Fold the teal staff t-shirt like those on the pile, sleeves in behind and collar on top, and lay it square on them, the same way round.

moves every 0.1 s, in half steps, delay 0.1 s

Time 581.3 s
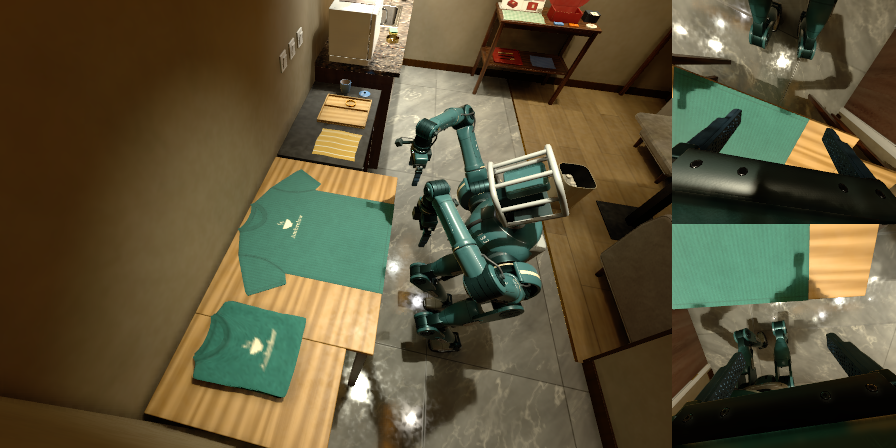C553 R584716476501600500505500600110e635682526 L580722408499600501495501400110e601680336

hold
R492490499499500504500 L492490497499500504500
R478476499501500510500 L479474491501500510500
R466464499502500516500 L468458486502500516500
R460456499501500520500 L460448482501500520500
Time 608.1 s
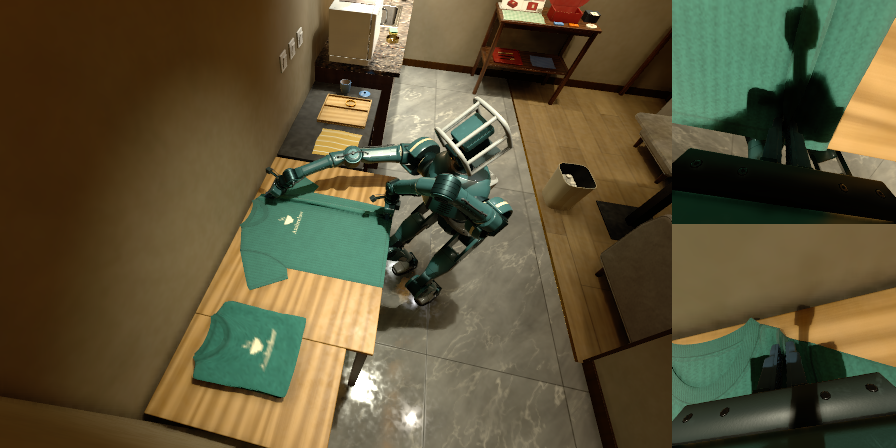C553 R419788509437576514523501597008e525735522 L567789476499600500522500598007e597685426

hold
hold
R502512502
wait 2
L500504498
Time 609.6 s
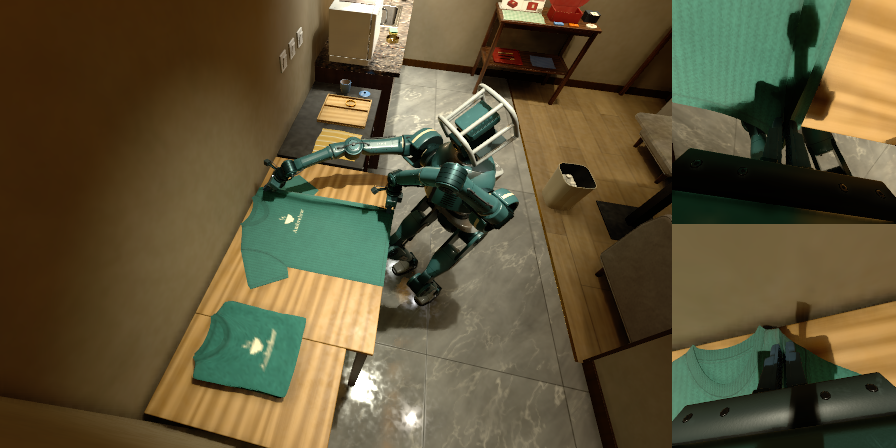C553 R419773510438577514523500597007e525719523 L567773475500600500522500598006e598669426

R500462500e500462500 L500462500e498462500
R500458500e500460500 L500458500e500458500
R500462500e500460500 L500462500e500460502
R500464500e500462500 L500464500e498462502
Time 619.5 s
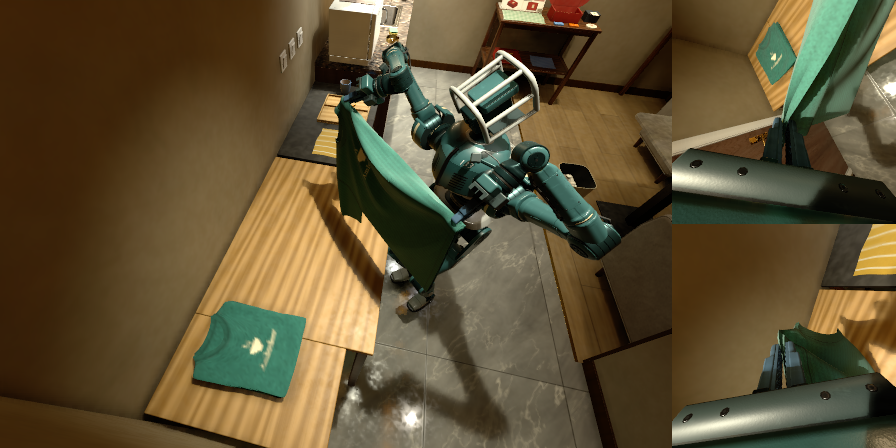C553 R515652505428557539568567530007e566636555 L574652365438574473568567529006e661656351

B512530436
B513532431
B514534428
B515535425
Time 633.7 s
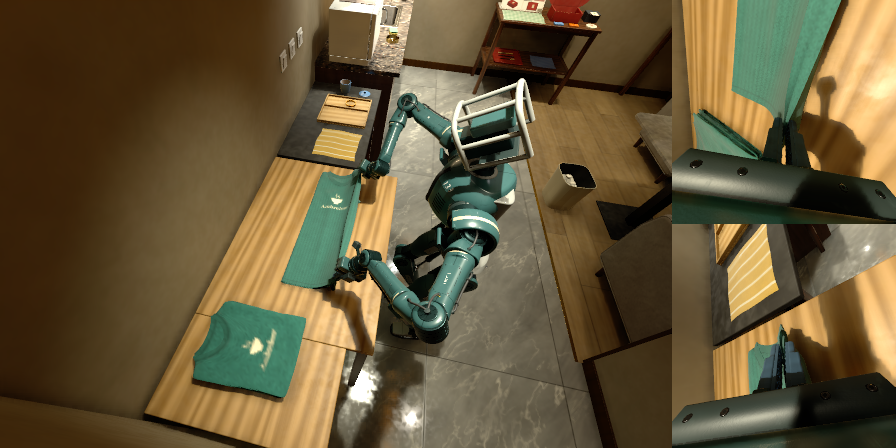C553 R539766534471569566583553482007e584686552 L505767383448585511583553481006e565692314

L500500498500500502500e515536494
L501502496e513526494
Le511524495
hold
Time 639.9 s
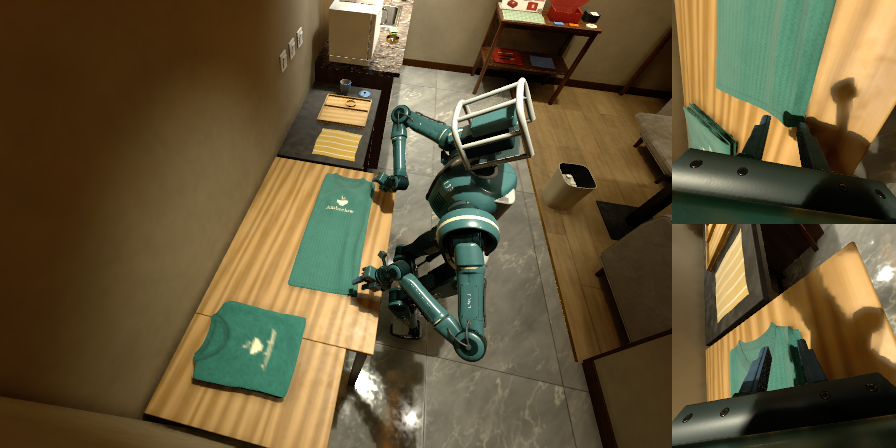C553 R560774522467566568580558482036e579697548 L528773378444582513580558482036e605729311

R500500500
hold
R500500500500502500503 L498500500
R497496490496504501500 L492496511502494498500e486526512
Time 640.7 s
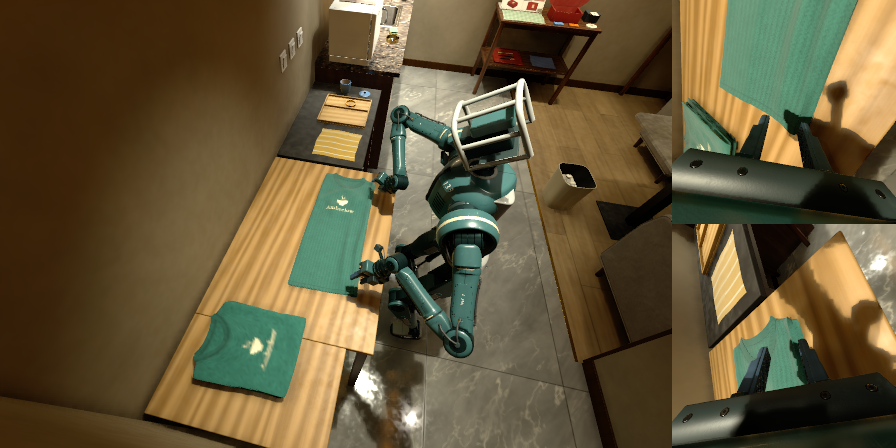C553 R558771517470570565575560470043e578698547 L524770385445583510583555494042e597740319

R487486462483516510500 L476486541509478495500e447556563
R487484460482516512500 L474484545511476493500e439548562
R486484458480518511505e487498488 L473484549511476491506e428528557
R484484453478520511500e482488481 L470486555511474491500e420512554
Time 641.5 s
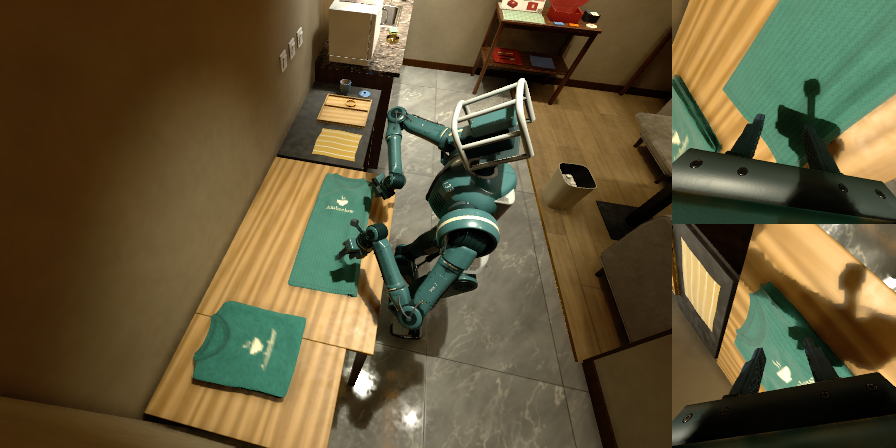C553 R551765496472583549548556432055e572696540 L511764410453588503582542539055e566749345

R481492447476522513504 L467494562513470492504e438484558
R481496445476522515500 L467496564513470492500e442480559
R481498445476524515503 L465498566513468490503e446476557
R479502445474524515500 L465502566515468490500e452474556
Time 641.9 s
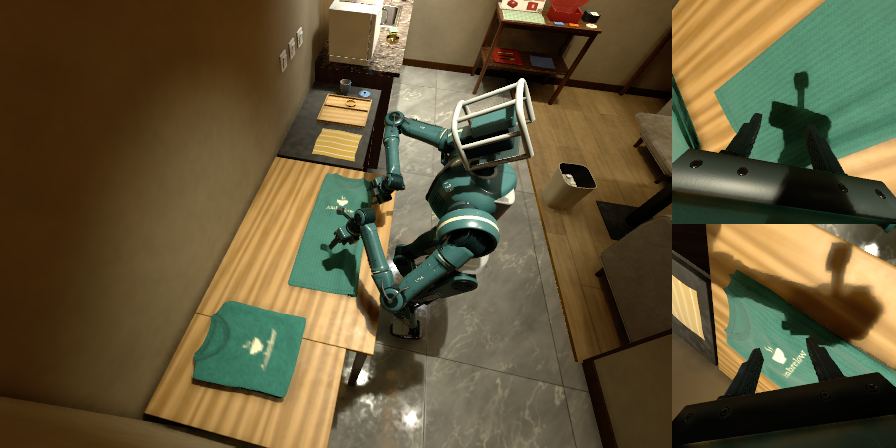C553 R547764485471587540531548418062e569700536 L505763422458591501574533559062e553745358

R479506445476522515503 L467506566515470492503e457472553
R481508447476520515500 L467510564513470492500e461470551
R481508447476520513503 L467510562513470492504e465468550
R481510449478520513500 L470512560513472492500e469468548
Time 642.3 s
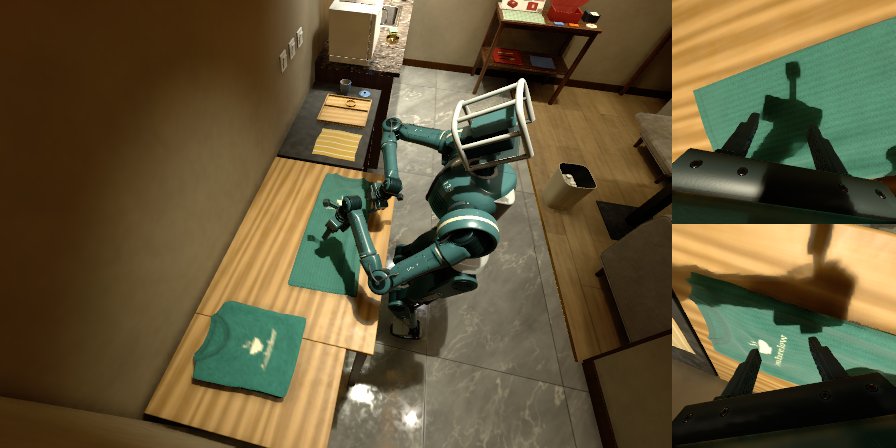C553 R542766472466590527510532406068e567705531 L496765438465594501558521579069e544738370

R482512451478520513503 L470514558513472492500e472468547
R482514453478520513500 L470516557513472492500e474466545
R484514455480518511500 L472516555511474493505e483474548
R486514458482516512500 L475514551511478493500
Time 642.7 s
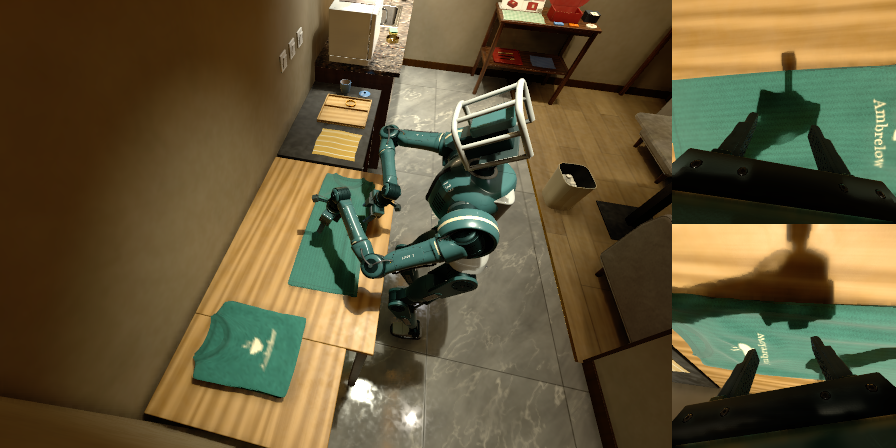C553 R538769462461590519493518402071e565710526 L490769450470595502541511591074e539731380

R485514462482516512505 L475514549511478495500
R486512466483514510500 L476514543509480495500
R488512468485512508500 L479514539509482495503
R488510472487512508500 L481512536509484495500
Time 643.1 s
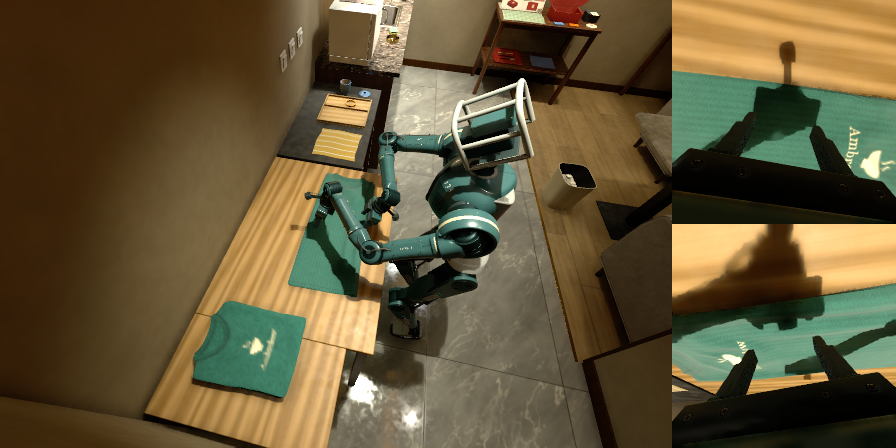C553 R535772455456589513481505402076e564715522 L485772459474596504527503596077e539729392

R489510474489510507500 L486512528506486497500
R494518485494506503500 L490518517
R494528497 L493528507
R494536501 L496538501500500500500
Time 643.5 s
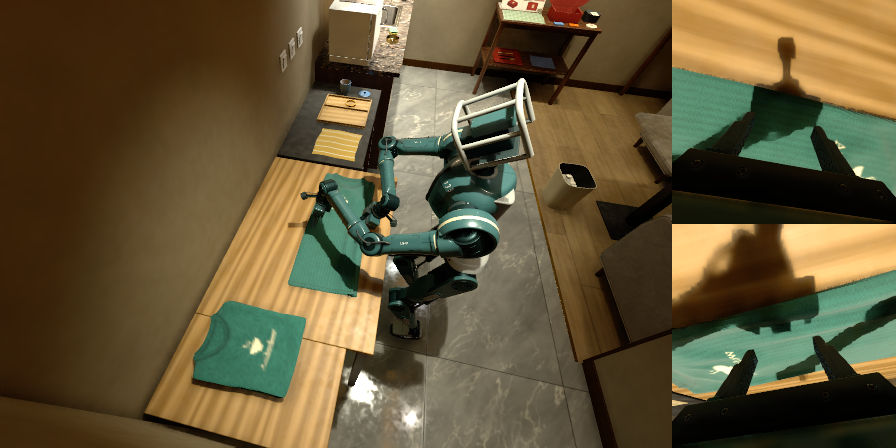C553 R533777452455588511477501403076e565719520 L483777463475597505522501598077e540729398

R494540503 L496542501
R496538501 L496540499
R496530501 L498534500
R498518500 L500518502
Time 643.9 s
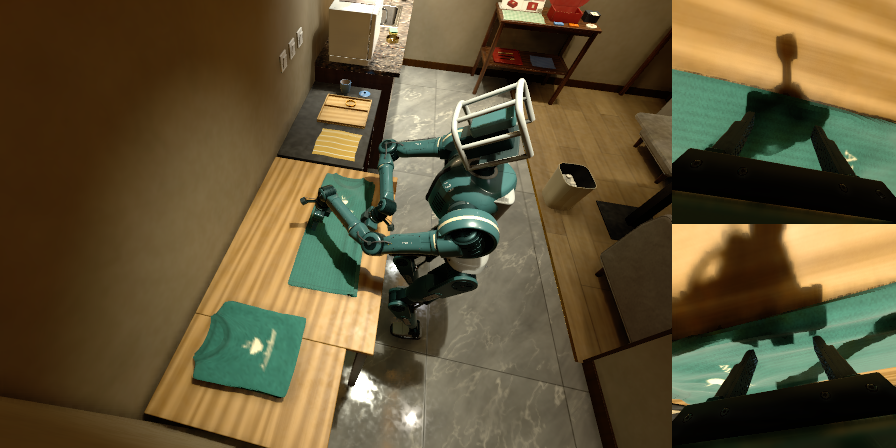C553 R532784452455589511478501403076e566723519 L483784463475597505522501598077e541731399

R500506500 L500504502
hold
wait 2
R498502500 L498504500
R498504502 L498506500
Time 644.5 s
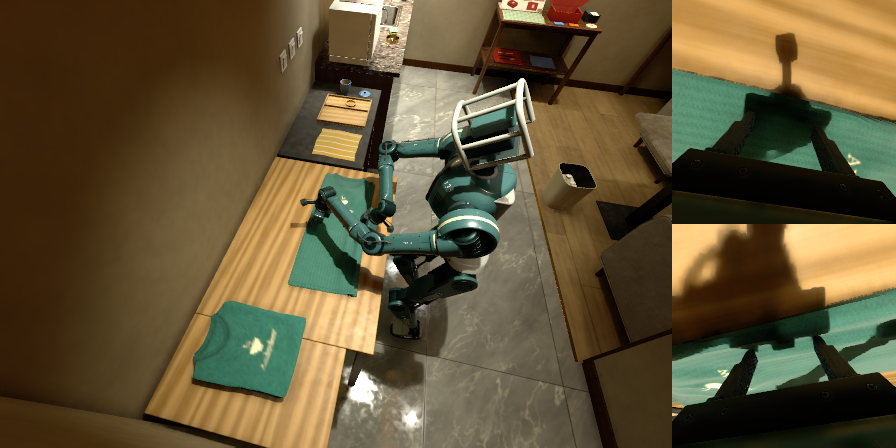C553 R532784452455588511478501403076e566723519 L482785463475597505522501598077e541731399

R498506502 L498508500
R498506502 L498508500
R496506499 L498508500
R496506499 L498508502
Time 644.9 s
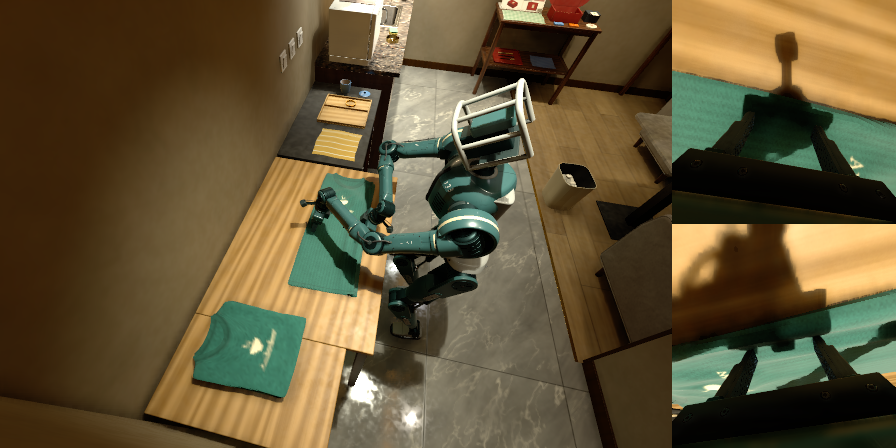C553 R532786453455588511478501403076e566724519 L482787463475597505522501598077e542731400

R498506500 L498508502
R498506502 L498506500
R496506501 L498506500
R496506501 L500508500
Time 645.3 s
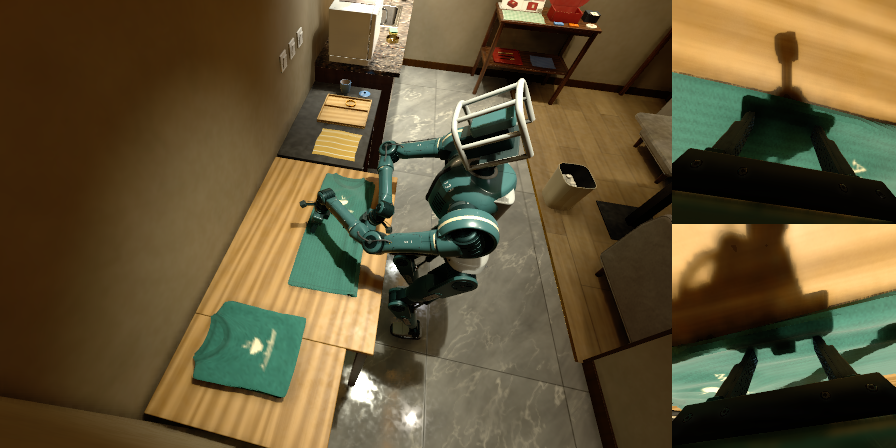C553 R531787453455588511478501403076e567724519 L481788463475597505522501598076e542731401

R498506500 L500508500
R498506500 L498508500
R496506501
R496506501 L498508500
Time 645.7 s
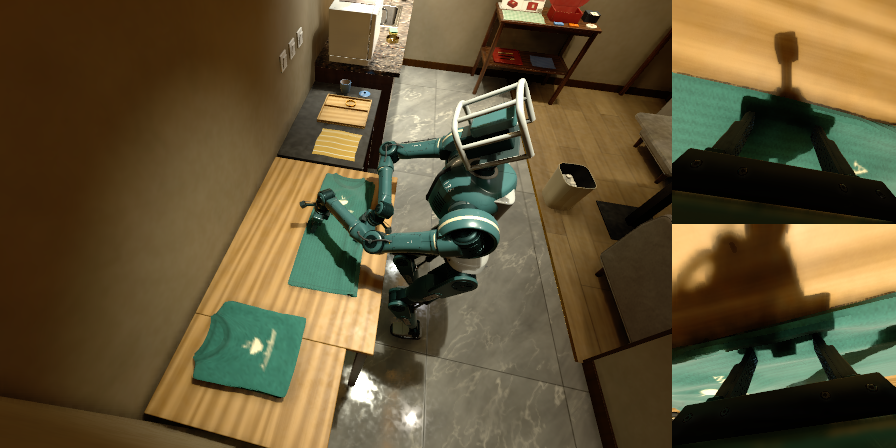C553 R531788453455588511478501403076e567724519 L481789463474597505522501597076e542731401

R496506501
hold
L498510500
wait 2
R498506502500500500495 L498508500500500500494
hold
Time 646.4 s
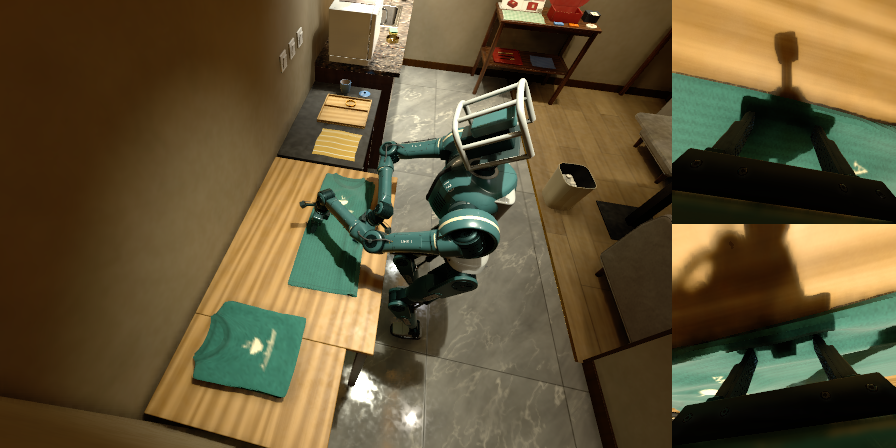C553 R530788453454588511478501403072e567724519 L481789463474597505522501597073e542731401

R498508502
hold
R498506502500500500494 L500510500500500498494
hold
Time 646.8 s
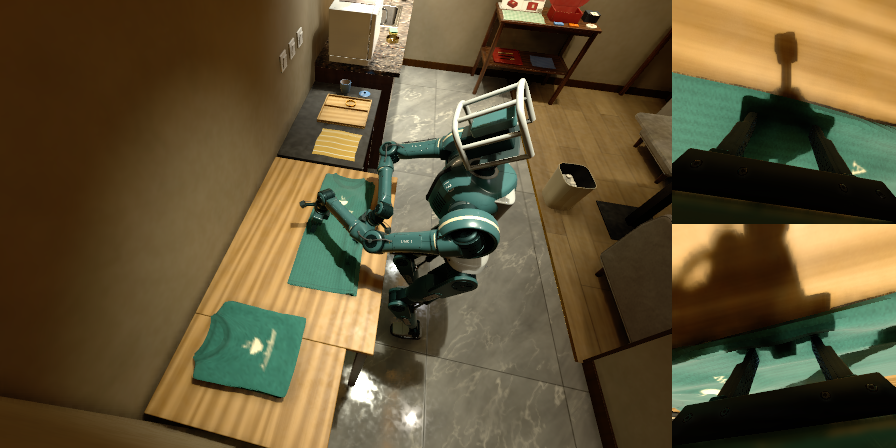C553 R530788453454588511478501402067e567724519 L481789463474596505522501597067e542731401

L500510498
R500508500
R500508500498500498494 L500510498500498500494
hold
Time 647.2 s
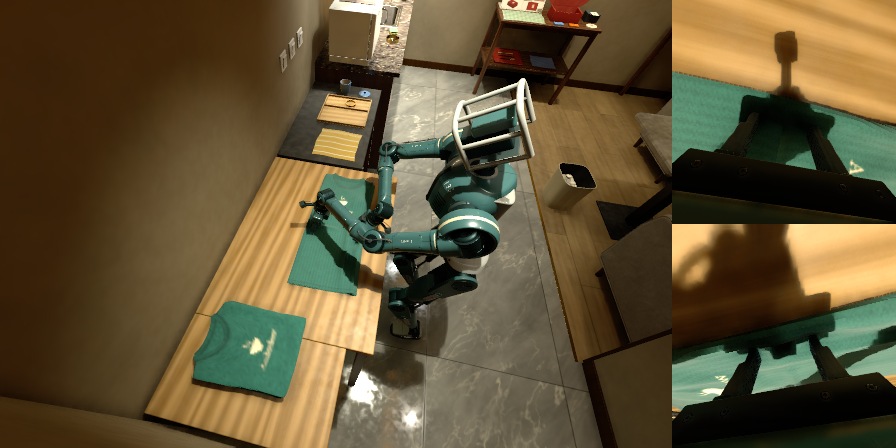C553 R530788453454588511478500402060e567725519 L481789463474596505522501598060e542731401

R500508502
hold
R500508502500500500494 L500510498500500498494
hold
hold
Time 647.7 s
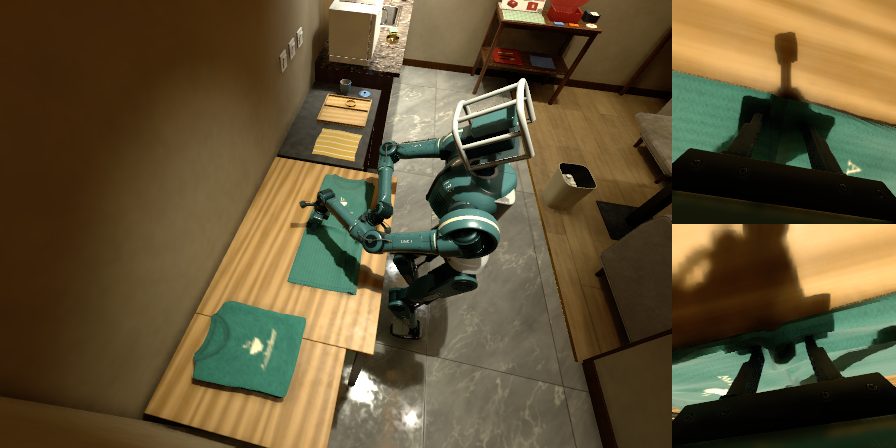C553 R530788453454588511478500402055e567725519 L481789463474597505522500598055e542731401

hold
R500508502500500498494 L500510500500500500494
hold
hold
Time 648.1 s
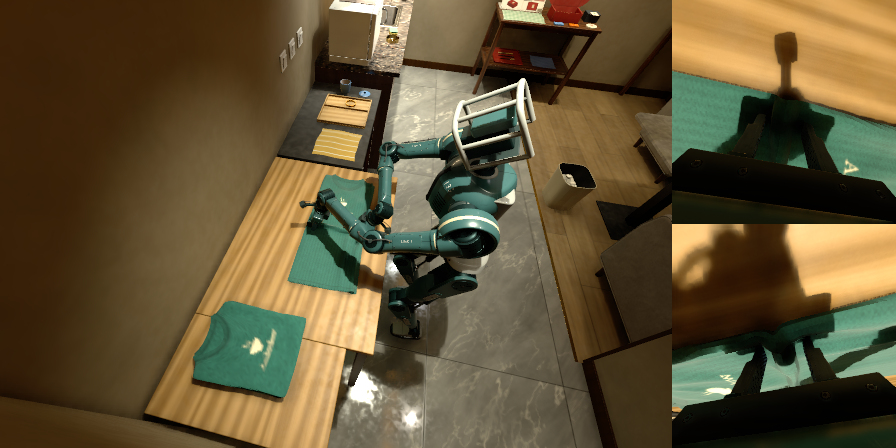C553 R530788453454588511478501402049e567724519 L481789463474596505522501597049e542731401

hold
R500508500500502498494 L500510498500500498494
hold
hold
R500510502
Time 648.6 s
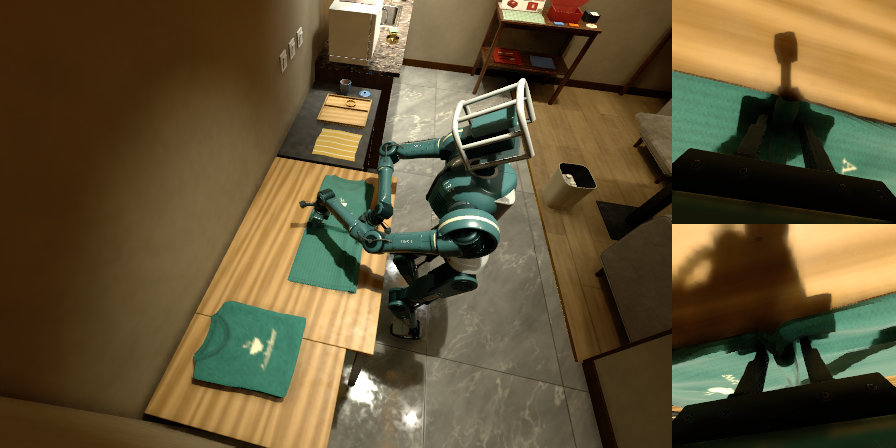C553 R530788453454588512477501403044e567725519 L481789463474596506522500597044e542731401

R500508502498500500494 L500512498498500500494
hold
L500510498500498498500
R500510500500500498500
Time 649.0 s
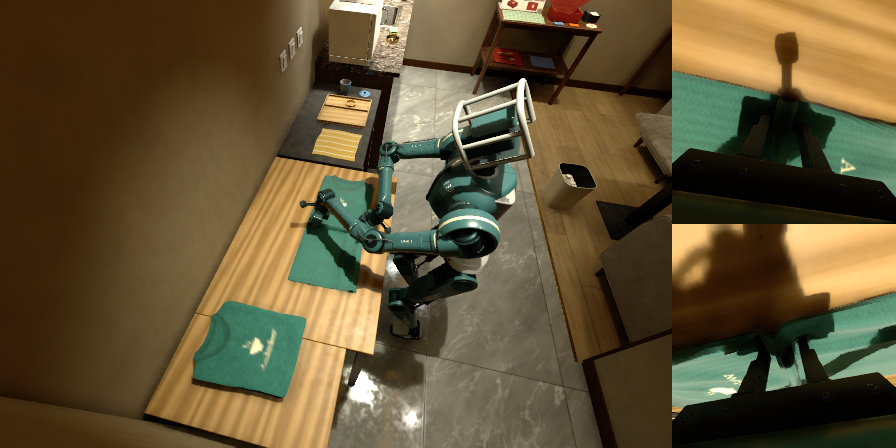C553 R530788453454588511477500403038e567725519 L481789463474596505522500598038e542731401

R500510500500500498494 L500510498500500498494
hold
R500508502
L500512498
R500508502500500498494 L500512498500500500494
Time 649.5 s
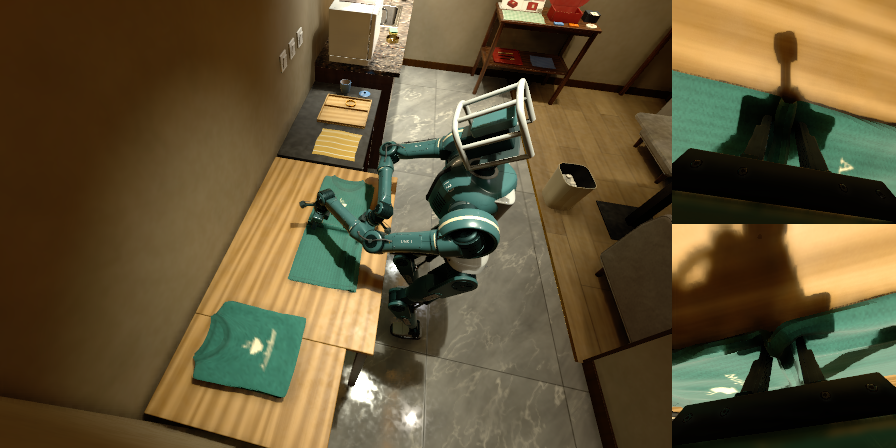C553 R530788453454588511478500403029e567725519 L481789463474596506522500597029e542731401

L500510498
hold
hold
R500510502500500498494 L500512498498498498493
hold
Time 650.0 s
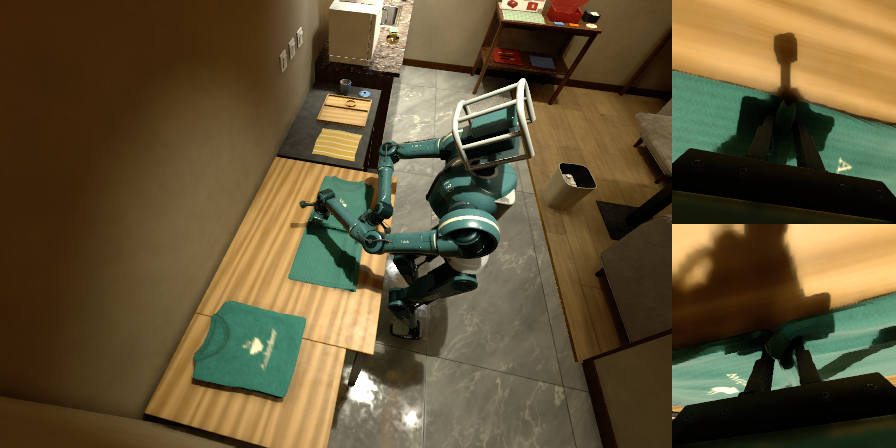C553 R530788453454588511478501403023e567725519 L481789463474596505522501598022e542731401

R500508500
L500510498
R500510502500500500493 L500510498500500500494
hold
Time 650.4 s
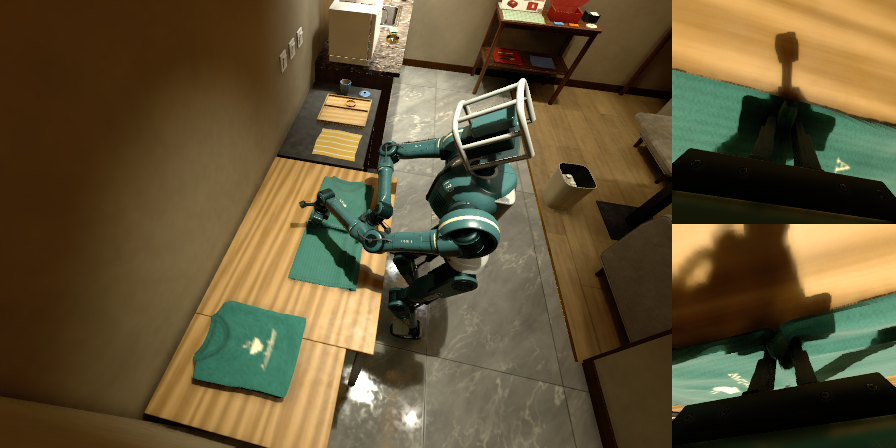C553 R530788453454588511478501403019e567725519 L481788463474596505522501598018e542731401

R502508502
hold
R502510502500500498494 L500510498500500498493
hold
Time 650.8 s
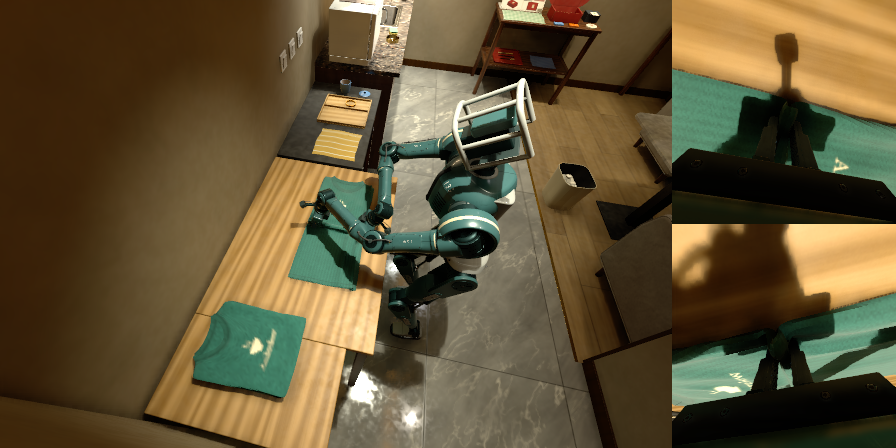C553 R530788453453588511478500403013e567725519 L481788463474596505522501598014e542731401

L500512498
hold
R500510502500500498495 L500510498498500498494
hold
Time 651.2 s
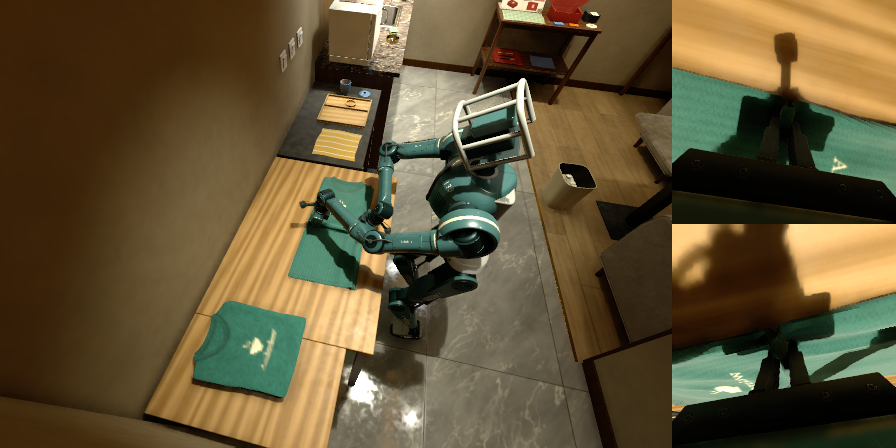C553 R530788453453588511478500402010e567725519 L481788463474596505522500598009e542731401

L500512500
R502508502
R502508502500500498495 L500510500500500500495
R500510502
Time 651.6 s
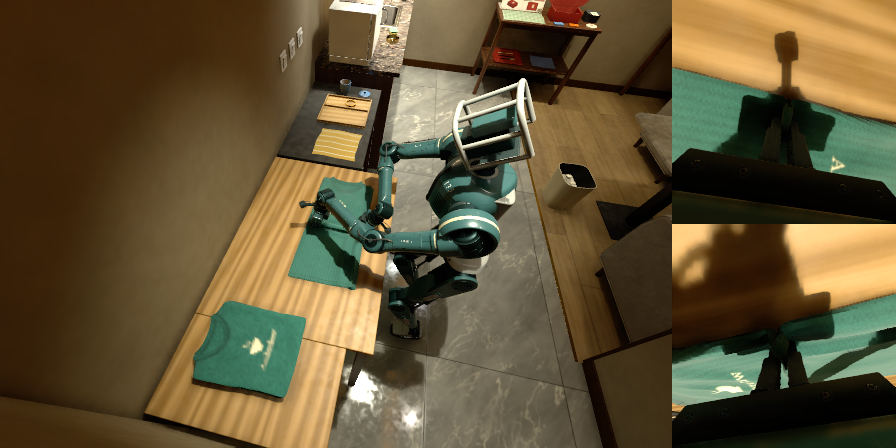C553 R530788453453588511478500402009e567725519 L481788463474596505522501598008e542731401

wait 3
R502508502
hold
R500510502
hold
hold
R500500502499500496500 L500500498500498498500
R500492502 L500488498501496496500
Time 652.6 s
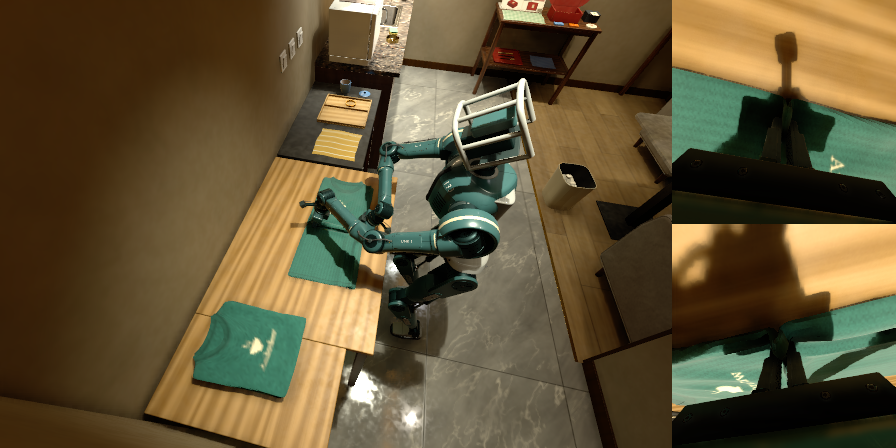C553 R530788453454588510478500402008e567724519 L481788463474597505522501598008e542731401

R500484502498500498500 L500480500
R500476500 L500476500
R500466500 L500466500
R500456500 L500456500
